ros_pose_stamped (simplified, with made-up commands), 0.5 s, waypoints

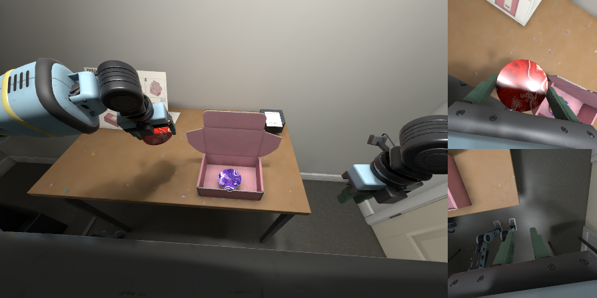R 339 -311 983, 0 0 -100, 5 -100 0, 30. L 500 239 1027, 36 10 -93, 28 -96 0, 93. Base. Camera 156 5 1373, 64 4 -76, 6 -100 0
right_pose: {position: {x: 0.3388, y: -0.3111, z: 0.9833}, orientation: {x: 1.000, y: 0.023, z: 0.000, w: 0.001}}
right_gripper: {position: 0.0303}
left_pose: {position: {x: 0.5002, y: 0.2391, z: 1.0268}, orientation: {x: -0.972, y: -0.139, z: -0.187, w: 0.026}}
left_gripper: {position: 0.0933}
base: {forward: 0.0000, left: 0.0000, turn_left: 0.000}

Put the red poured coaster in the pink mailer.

right_pose: {position: {x: 0.3392, y: -0.3112, z: 0.9828}, orientation: {x: 1.000, y: 0.023, z: 0.000, w: 0.000}}
left_pose: {position: {x: 0.4749, y: 0.1476, z: 0.9632}, orientation: {x: -0.980, y: -0.061, z: -0.189, w: 0.008}}
left_gripper: {position: 0.0839}
base: {forward: 0.0002, left: 0.0001, turn_left: 0.000}
